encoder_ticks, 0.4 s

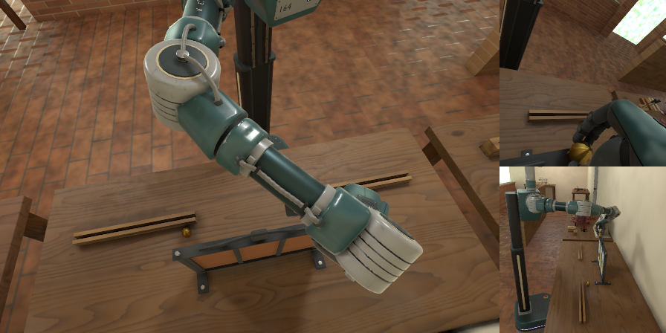R joints 91 36 -103 60 132 -89 -106, 574 -171 275, -1 -1 -100, -58 81 0, 21, tips 14 28 124, 24 63 125, 6 65 125, -10 40 60, -21 40 54. Torso joints 788. Base. Camera 639 -394 775, -45 21 -87, 48 88 -3
3081,2457,878,2729,3554,1031,848,21,14,28,124,24,63,125,6,65,125,-10,40,60,-21,40,54,788,0,0,2048

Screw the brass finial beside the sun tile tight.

3124,2636,827,3014,3472,1449,1391,6,17,43,120,23,56,123,5,58,123,-10,41,57,-21,41,52,793,0,0,2048
